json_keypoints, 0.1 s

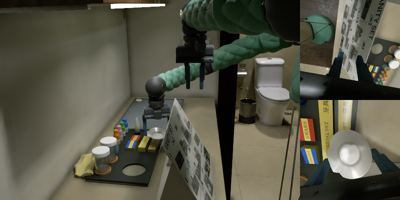R 672 -256 87, -1 0 -100, -100 -6 1, 95. L 568 55 381, 0 0 -100, 97 -24 -1, 30. Base. Camera 740 921 620, -3 -95 -31, -100 5 -4
{"right": {"points": [672.9, -255.8, 207.2, 729.1, -252.4, 86.7, 614.4, -259.0, 87.8]}, "left": {"points": [568.9, 54.6, 501.2, 592.5, 49.1, 381.1, 544.2, 61.2, 381.4]}, "base": [0.0, 0.0, 0.000]}

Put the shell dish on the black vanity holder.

{"right": {"points": [702.9, -215.3, 207.1, 756.3, -216.7, 87.0, 648.9, -214.4, 87.3]}, "left": {"points": [569.2, 54.6, 501.0, 592.8, 49.1, 380.9, 544.5, 61.3, 381.1]}, "base": [0.1, 0.0, 0.000]}
